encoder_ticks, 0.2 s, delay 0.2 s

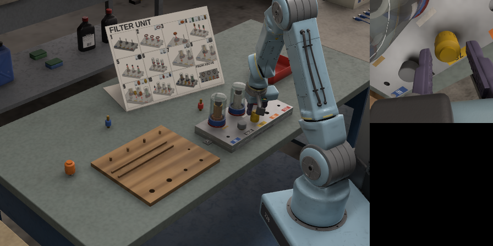R joints 73 26 -16 127 15 21 -22, 90 -431 921, 0 -20 -98, -100 -3 0, 38. Torso joints 511. Base. Camera 802 1040 1918, -26 -80 -55, -96 29 4
2876,2339,1866,3488,2220,2288,1793,38,511,0,0,2048

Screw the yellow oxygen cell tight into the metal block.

3145,2331,2134,3488,2120,2326,1327,38,511,0,0,2048
